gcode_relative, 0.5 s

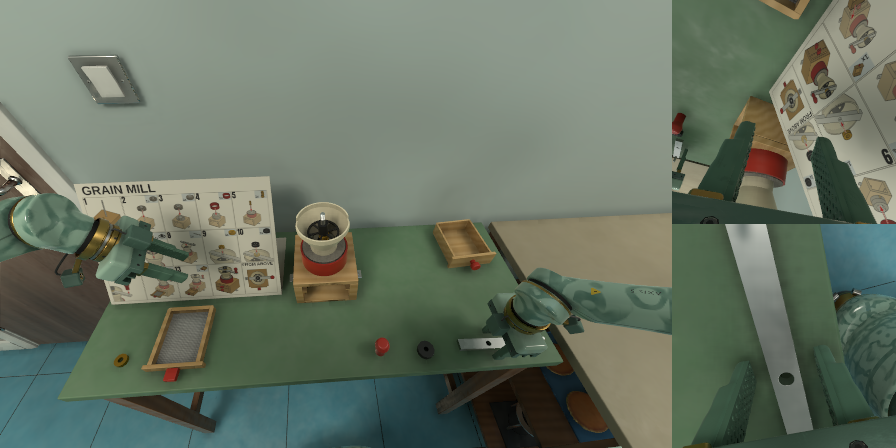R 320 -371 816, -1 1 -100, -100 4 1, 46. L 454 282 985, 15 -58 -80, 97 25 0, 44. Base. Camera 125 -6 1437, 68 -5 -73, -7 -100 0

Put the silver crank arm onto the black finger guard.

T1 G91 G1 X0.6 Y0.0 Z0.3 A0.0 B0.0 C0.0 S1.0
